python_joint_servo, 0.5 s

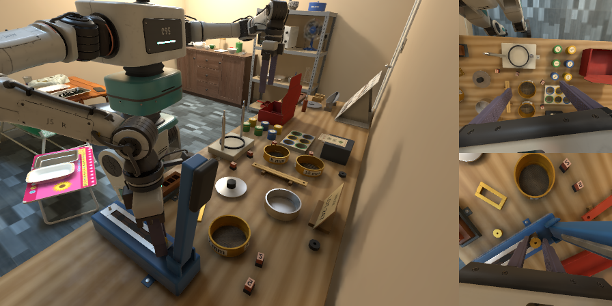R joints 76 79 -95 102 81 -69 165, 413 -446 82, 7 -1 -100, 64 -77 5, 37. L joints 93 46 -77 101 95 -105 56, 458 224 288, 0 0 -100, 0 100 0, 128. Torso joints 409. Base. Camera 658 -700 524, -30 80 -52, 92 38 5
right.servo_j([1.325, 1.380, -1.651, 1.780, 1.415, -1.206, 2.882])
right.gripper.move(0.037)
left.servo_j([1.622, 0.809, -1.340, 1.763, 1.659, -1.826, 0.970])
left.gripper.move(0.128)
torso.move(0.409)
base.move(0.000, 0.000, 0.000)

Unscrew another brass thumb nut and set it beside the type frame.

right.servo_j([1.319, 1.378, -1.645, 1.781, 1.412, -1.211, 2.684])
right.gripper.move(0.023)
